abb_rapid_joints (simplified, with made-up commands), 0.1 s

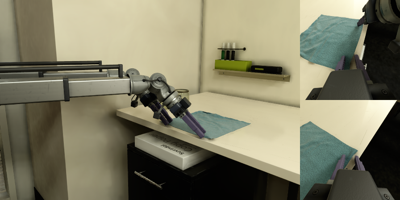R joints 22 182 182 -30 -55 46, 847 -599 756, 37 -60 -71, -85 -52 0, 30. L joints -30 229 229 31 -56 -48, 853 -419 756, 26 -65 -71, -93 -37 0, 30. Torso joints 436. Camera 149 -1140 1068, 63 74 -22, 76 -65 0
T_ROB_R: MoveAbsJ [22.0,181.8,181.8,-30.3,-55.4,46.1], v10, fine, tool0;
T_ROB_R: g_MoveTo 30.2;
T_ROB_L: MoveAbsJ [-30.3,229.4,229.4,31.4,-56.4,-47.8], v10, fine, tool0;
T_ROB_L: g_MoveTo 30.3;
Set_torso [436.3];

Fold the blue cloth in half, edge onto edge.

T_ROB_R: MoveAbsJ [22.0,182.1,182.1,-29.9,-55.6,45.9], v20, fine, tool0;
T_ROB_R: g_MoveTo 27.2;
T_ROB_L: MoveAbsJ [-30.3,229.3,229.3,31.3,-56.5,-47.7], v10, fine, tool0;
T_ROB_L: g_MoveTo 27.2;
